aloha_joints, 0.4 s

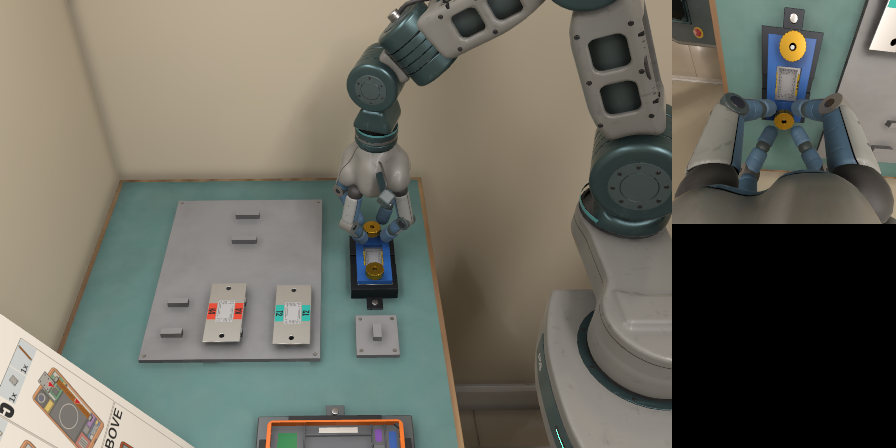R joints 90 -70 18 119 0 42 19, 375 -281 54, 0 0 -100, 78 -63 0, 35, tips 0 -27 157, 27 0 158, 0 27 157, -26 0 157. Torso joints 535. Base. Camera 429 483 761, 0 -74 -68, -100 0 -1
[1.577, -1.225, 0.322, 2.083, -0.003, 0.735, 0.334, 0.22, 0.000, -0.027, 0.157, 0.027, 0.000, 0.158, 0.000, 0.027, 0.157, -0.026, 0.000, 0.157, 0.535, 0.000, 0.000, 0.000]

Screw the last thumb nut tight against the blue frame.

[1.636, -1.293, 0.350, 2.037, -0.005, 0.754, -0.568, 0.22, 0.000, -0.027, 0.157, 0.026, 0.000, 0.158, 0.000, 0.028, 0.157, -0.027, 0.000, 0.157, 0.534, 0.000, 0.000, 0.000]
